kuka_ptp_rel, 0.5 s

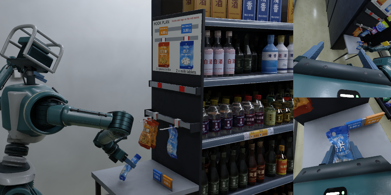R joints 86 47 -122 129 15 -74 -71, 447 -182 96, 72 -3 -69, -4 -100 1, 46. L joints 107 133 -53 112 -39 91 -10, 184 466 484, 76 -43 -49, -32 -90 29, 110. Torso joints 386. Base. Camera -232 -1504 649, 50 85 -15, 86 -50 0

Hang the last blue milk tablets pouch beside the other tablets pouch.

R: PTP_REL {A1 -2.31, A2 9.59, A3 -0.38, A4 3.25, A5 -21.87, A6 -2.27, A7 1.73}
R: GRIP(46.1)
L: PTP_REL {A1 0.26, A2 0.28, A3 -0.48, A4 0.28, A5 -0.09, A6 -0.13, A7 -0.25}
SET_torso({t1 2.3})
